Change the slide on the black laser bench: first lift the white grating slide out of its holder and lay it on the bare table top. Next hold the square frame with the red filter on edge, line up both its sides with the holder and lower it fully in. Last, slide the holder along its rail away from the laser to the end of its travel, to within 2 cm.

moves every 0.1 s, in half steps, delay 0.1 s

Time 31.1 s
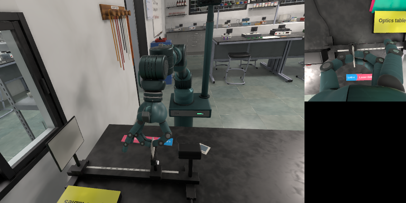C528 R491592346488593466402494516000t500487628i535578645m512504630r488504630l465578645

R500512500
R500510500
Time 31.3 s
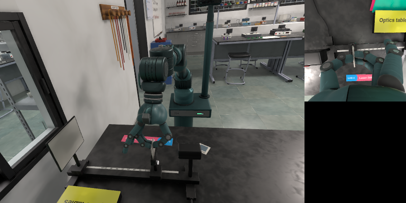C528 R491593346488593466402494516000t500487628i535578645m512504630r488504630l465578645

R500510500
R500508500
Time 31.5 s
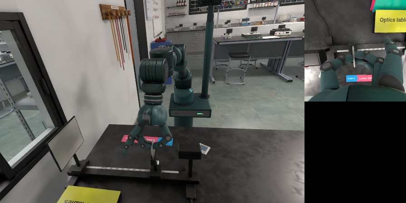C528 R491595346488593466402494516000t500487628i535578645m512504630r488504630l465578645

R500508500
hold
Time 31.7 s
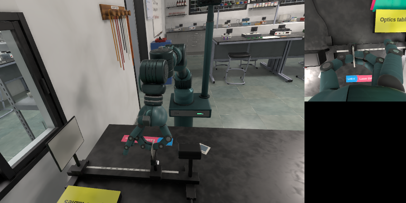C528 R491595346488593466402494516000t500487628i535578645m512504630r488504630l465578645

hold
Rt500504498r500497499
Rt500502499m500498499r500499499
Rt500499500m500501500r500501500
hold
